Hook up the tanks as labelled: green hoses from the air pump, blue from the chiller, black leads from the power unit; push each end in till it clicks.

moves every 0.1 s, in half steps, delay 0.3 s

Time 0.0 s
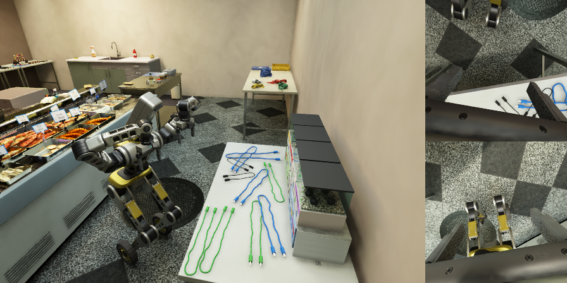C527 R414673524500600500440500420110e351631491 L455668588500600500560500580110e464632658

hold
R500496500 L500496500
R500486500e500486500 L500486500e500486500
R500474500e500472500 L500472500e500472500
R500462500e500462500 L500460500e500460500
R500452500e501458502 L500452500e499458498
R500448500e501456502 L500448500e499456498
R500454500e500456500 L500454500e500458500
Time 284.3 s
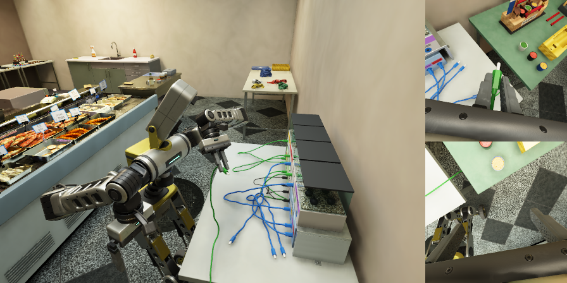C527 R446642363500600500450500413110e386619387 L508629440533571438412499453014e529611531

hold
hold
hold
hold
hold
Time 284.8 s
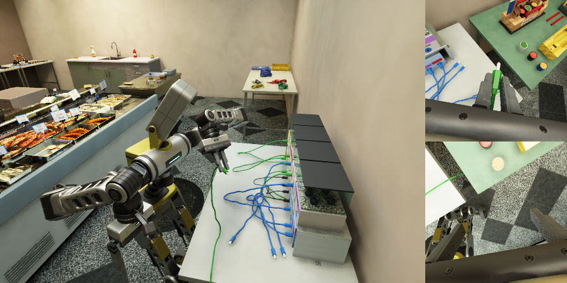C527 R446642363500600500450500413110e386619387 L508629440533571438412499453014e529611531

hold
hold
hold
hold
hold
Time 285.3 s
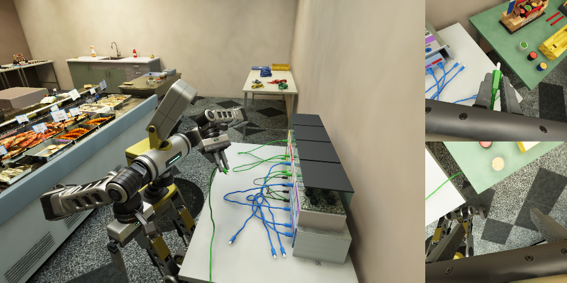C527 R446642363500600500450500413110e386619387 L508629440533571438412499453014e529611531

hold
hold
hold
hold
hold
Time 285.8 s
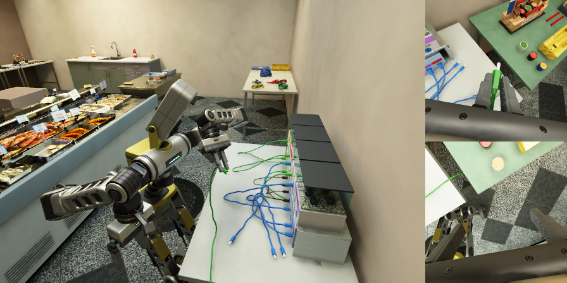C527 R446642363500600500450500413110e386619387 L508629440533571438412499453014e529611531

hold
hold
hold
hold
hold
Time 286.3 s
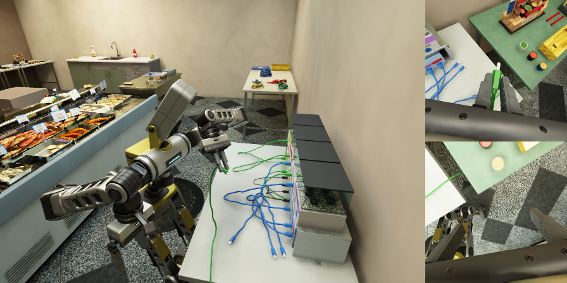C527 R446642363500600500450500413110e386619387 L508629440533571438412499453014e529611531

hold
hold
hold
hold
hold
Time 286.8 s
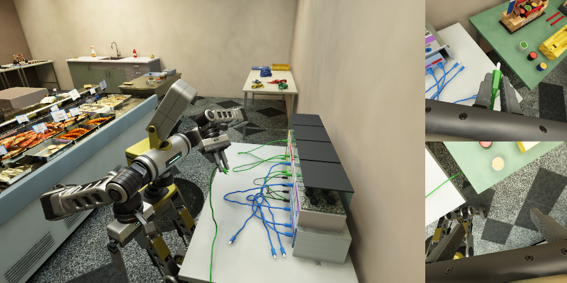C527 R446642363500600500450500413110e386619387 L508629440533571438412499453014e529611531

hold
hold
L505498513
L513494532500498500500
L524492560500494500500
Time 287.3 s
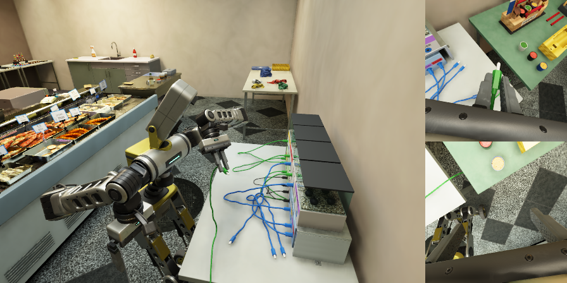C527 R446642363500600500450500413110e386619387 L508629440533571438412499453014e529611531

L535488582500492500500
L541486596500486500500
L542486603503480501500
L543486604503478501500
L545486603503476501500e493506589
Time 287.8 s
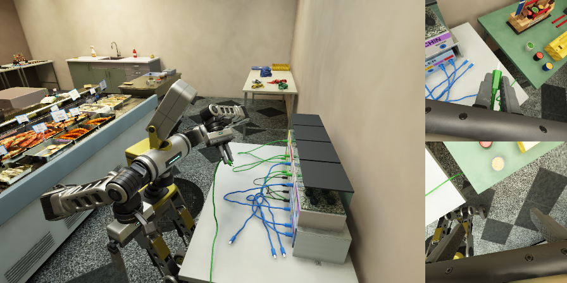C527 R446642363500600500450500413110e386619387 L514626454536571439414499449014e532612542

L546486605503476501500
L544486606503478501500
L543486604501478502500
L545484603500476500500
L545484603502478499500
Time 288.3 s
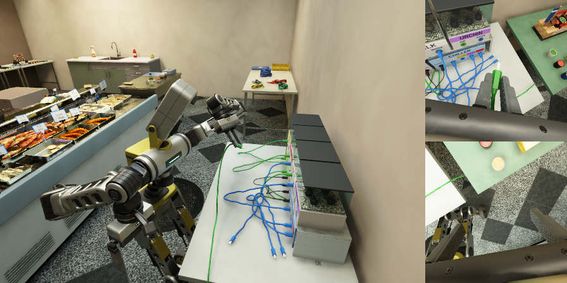C527 R446642363500600500450500413110e386619387 L527622485548572450428500431014e530616570

L544484606503478501500
L544486606501476502500
L546486605501476502500
L545488603503478501500e465526556
L546492605502478499500
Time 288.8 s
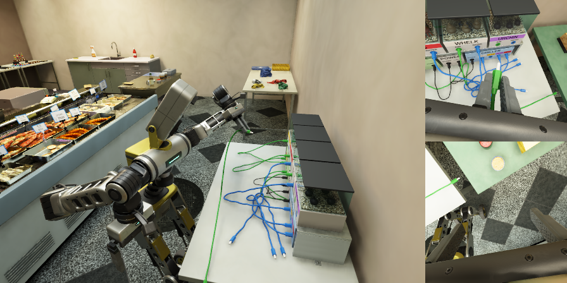C527 R446642363500600500450500413110e386619387 L538619510556572460442499419014e526622586

L546500605500476500500
L547512604501476502500
L549526599501478502500
L549536594500478500500
L547550588502480499500
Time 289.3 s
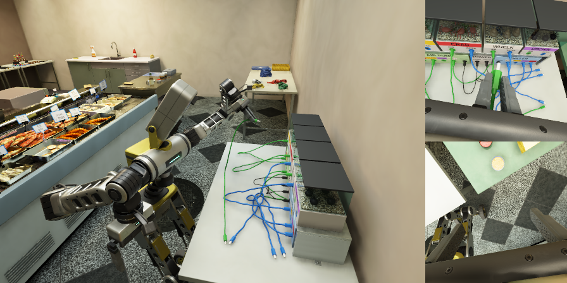C527 R446642363500600500450500413110e386619387 L551617538563573472460499408014e517630600

L545562580502484499500
L542574570500490500500
L539582561
L536590551500498500500
L534594543e439534523
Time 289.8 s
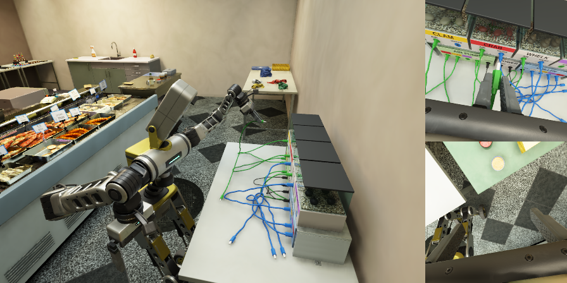C527 R446642363500600500450500413110e386619387 L564630562566573484477500403014e505642612

L531598535e449526515
L532600532501500502500e455522514
L529602532e460514511
L529602532e465514508
L529600532
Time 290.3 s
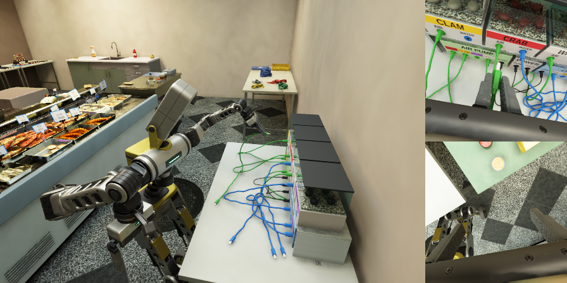C527 R446641363500600500450500413110e386619387 L573655574566574485478500402014e489651619

L530602529
L532604528
L533602530
L534600527e520498495
L538600522e535498492
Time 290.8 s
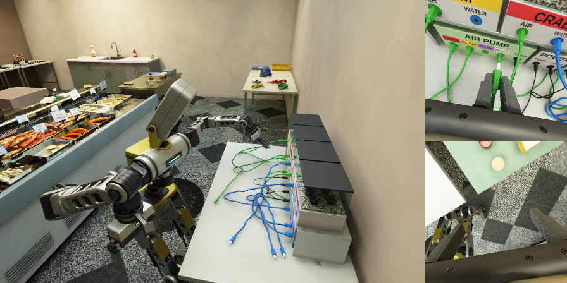C527 R446642363500600500450500413110e386619387 L583686583565574485478500402014e481653621

L547596515500500500500e554492486
L552590507e564488480
L556570498
L554548490
L546526488
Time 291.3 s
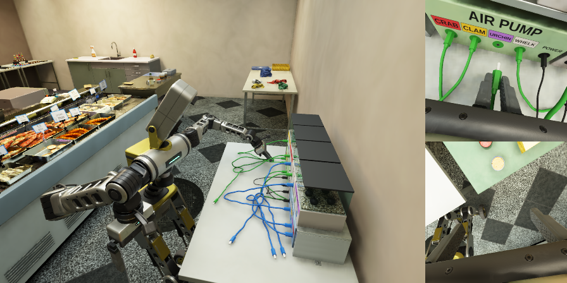C527 R446641363500600500450500413110e386619387 L594712588565574485478500403014e492651618

L536510491
L520504495
hold
hold
hold
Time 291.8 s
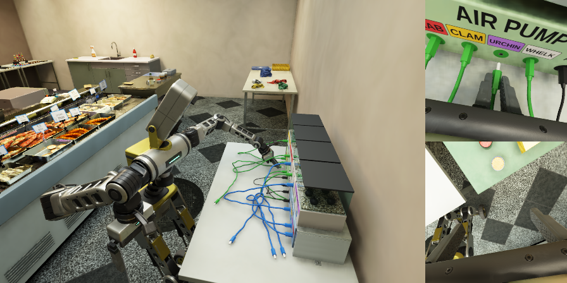C527 R446642363500600500450500413110e386619387 L604719586565574485478500402014e505648612

L505496497
L511494496
L519494496
L521498497
L525500495499500498500
L525500495498500497500
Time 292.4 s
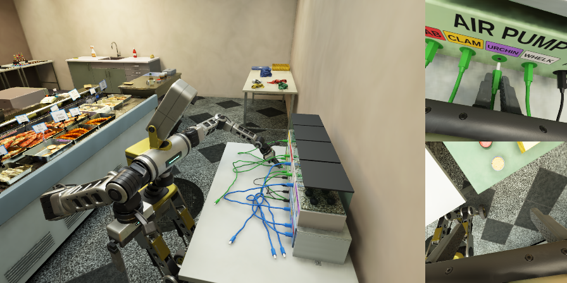C527 R446642363500600500450500413110e386619387 L606719586565574485478500402014e507648611

L528498493499500494500
L536498491
L536498491499500494500
L541498491498500492500
L541498491499498489500
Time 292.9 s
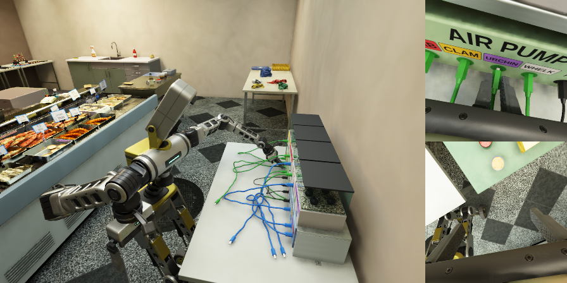C527 R445642363500600500450500413110e386619387 L610719585566574485478500403014e511648608

R507500501
L524498493499500494500
L514498497498500497500
L505498497499500498500
L499498498500500500500
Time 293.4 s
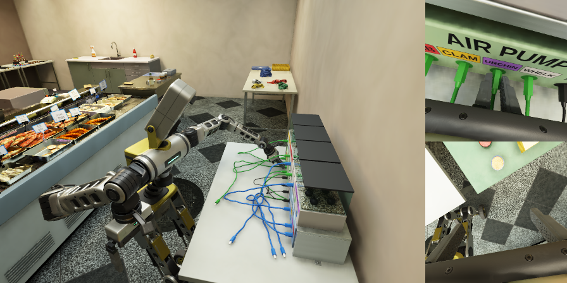C527 R445642363500600500450500413110e386619387 L611719585566574485478500402014e513647607

L496498500
L496498500500500500500
R500500500
hold
L496498500500500500518
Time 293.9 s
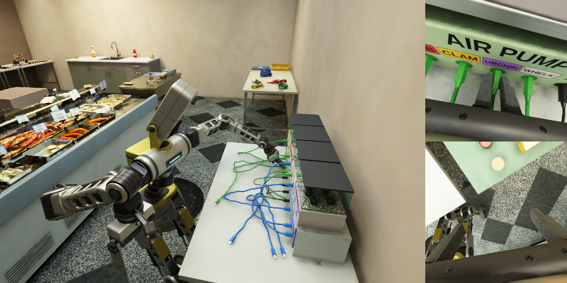C527 R446642363500600500450500413110e386619387 L611719585565574485478500402014e512647608

hold
hold
hold
L497500499
L487494501
L473484506
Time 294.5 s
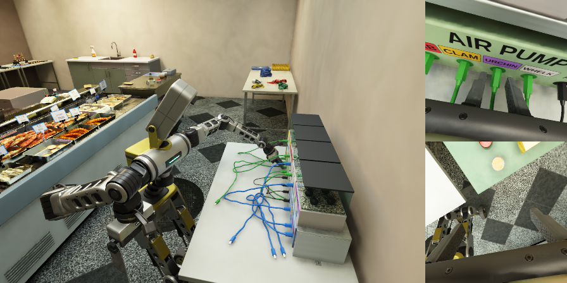C527 R446642364500600500450500413110e386619387 L611719585565574485478500402032e511647608

L458460510
L446434510
L450410505
L461398497501502502500
L472394483501508502500
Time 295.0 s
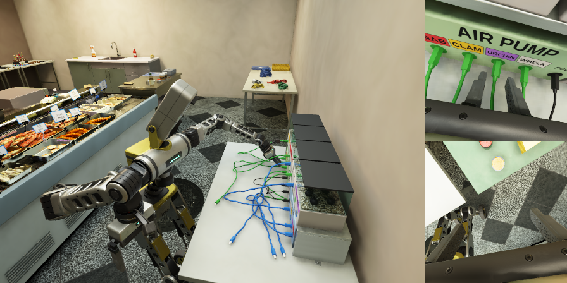C527 R446642364500600500450500413110e386619387 L604713586565574485478500402032e504648612

L475394473499512503500
L476400458500516504500
L478406446501520506500
L479416429502520508500
L479426418504520511500
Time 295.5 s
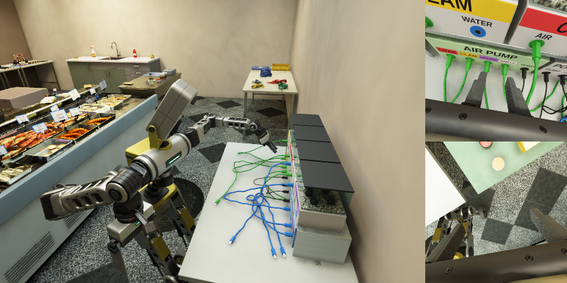C527 R446642364500600500450500413110e386619387 L594685583563575481472500404032e492650618

L477436407505520513500
L477446403505520513500
L475456399506520510500
L475464395506520510500
L476472392505522509500e553468456
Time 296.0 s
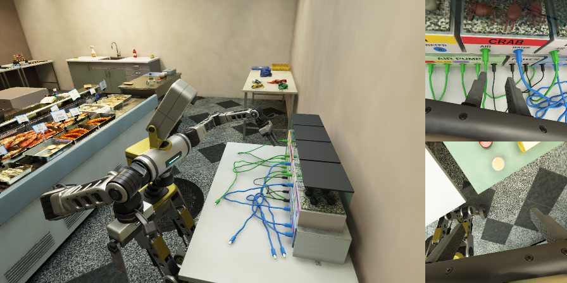C527 R446642364500600500450500413110e386619387 L588665562552581474455500411032e501646614

L476478392505522509500e551466455
L476480392503520505500e547466453
L475486390502520503500e545470449
L474492388500520500500e540474450
L476496387497520499500e538478449
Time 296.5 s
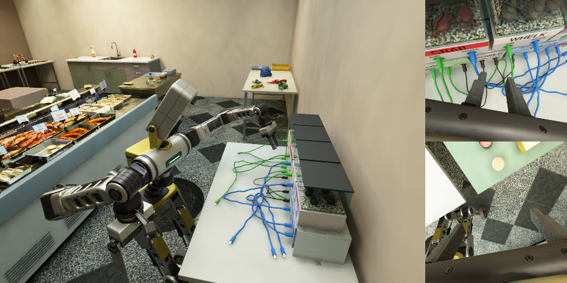C527 R446641364500600500450500413110e386619387 L581657534539587469439500421032e516639603

L476500387495520496500e535482448
L476502387493520495500e532486447
L474508388492522493500e530490447
L476512387489522492500e528496448
L476518387488520491500e527500446
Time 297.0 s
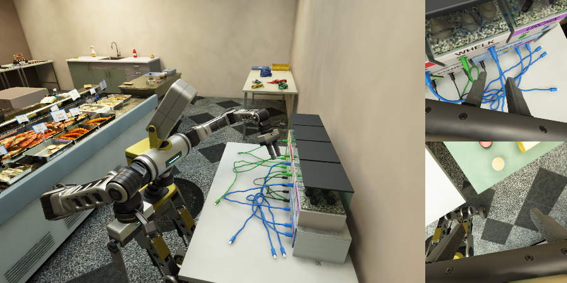C527 R446642364500600500450500413110e386619387 L574655504534586462425500433032e527632589

L477522389488520491500e525500442
L476530392489520492500
L477536394488520495500
L477544398491520496500
L478552404493520495500
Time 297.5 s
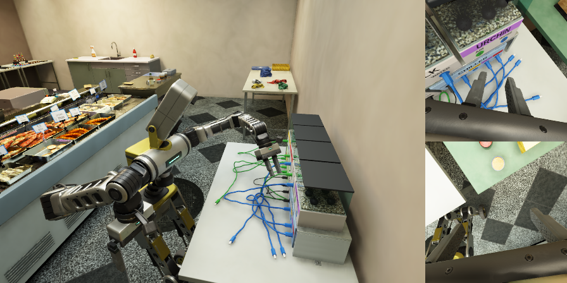C527 R446642364500600500450500413110e386619387 L567660474531579447414500449032e534630574

L480564412494518497500
L483576420497514499500
L486588434
L488596447e504536450
L493602463497500499500e502540462
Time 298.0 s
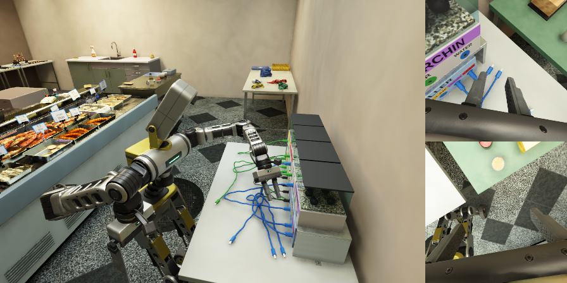C527 R446642364500600500450500413110e386619387 L560676446523575437406500466032e540638552

L495606475
R500500500 L497606486
L499598494500500500500
L499574498
L500546500
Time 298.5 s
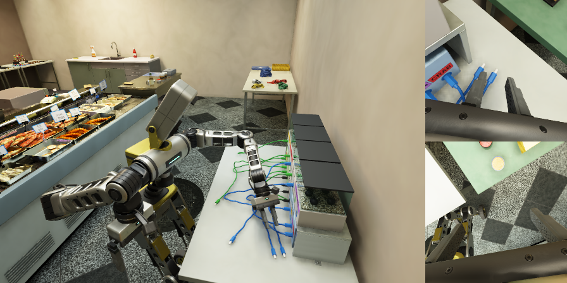C527 R446642363500600500450500413110e386619387 L558701437522574437406500467032e540647543

L501520502
L500508500
L500500500
hold
L502500499
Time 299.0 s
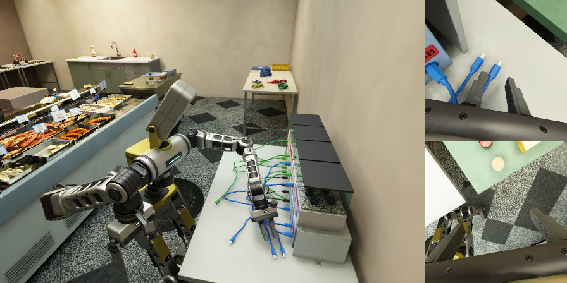C527 R446642363500600500450500413110e386619387 L558715436522574436406500467032e539656541

L506508490500502500500
L509520479500504500500
L511538471500506500500
L513552470500506500500
L509550479
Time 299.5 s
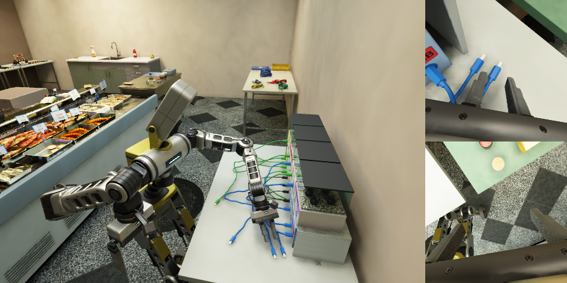C527 R446642364500600500450500413110e386619387 L558716435521574436405500468032e539657540

L504536491
L501518497
L500506500
hold
L500502500500500500468
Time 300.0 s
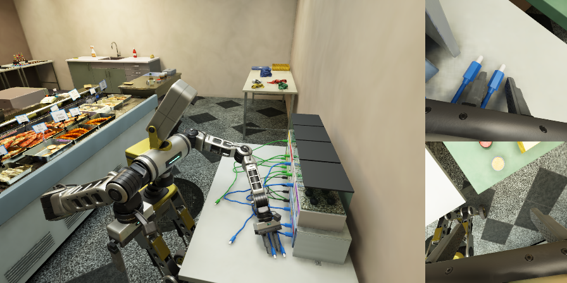C527 R446642363500600500450500413110e386619387 L561727430519574436404499471032e537663532

hold
hold
hold
hold
hold
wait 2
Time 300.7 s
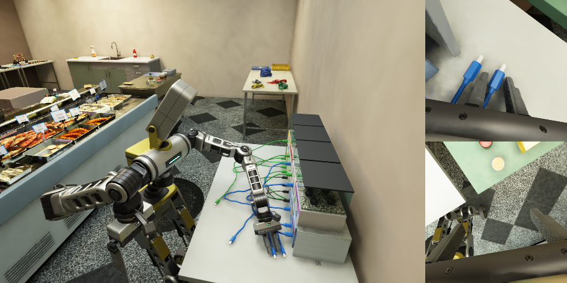C527 R446642364500600500450500413110e386619387 L561727430519574435404500471016e536664532

L500488500e503484501
L497470499
L490438494
L476416490497500499500
L463404484494500497500
L453402478492500498500
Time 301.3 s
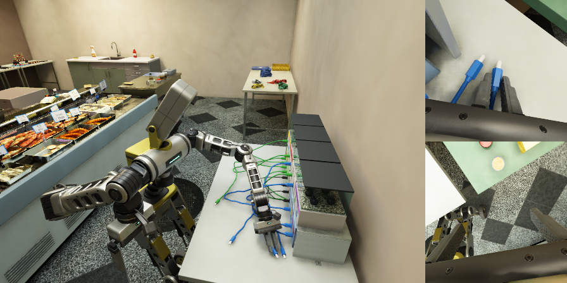C527 R446642363500600500450500413110e386619387 L560724430519574435404500471016e537661532

L448402477490500499500
L445402476489500497500e502458495
L445404476488500495500e501460493
L442404475488502495500e498460488
L442406475487502498500e496462484
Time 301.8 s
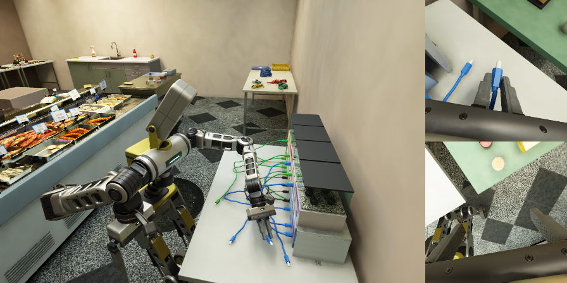C527 R446642363500600500450500413110e386619387 L550700425521570431404500471016e539651534

L443404477487500498500
L443404484486500496500
L444402490488500495500
L447400495488500495500
L450400501488500495500e490452494
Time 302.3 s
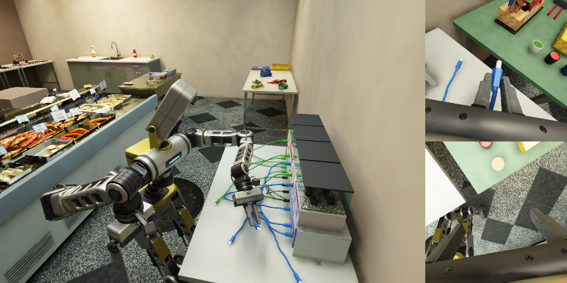C527 R446642363500600500450500413110e386619387 L535674419522561424404499471016e538640532

L450400510487500498500e489448501
L452400516489500497500
L456400525491500496500
L460400532492500498500
L464402541492500498500
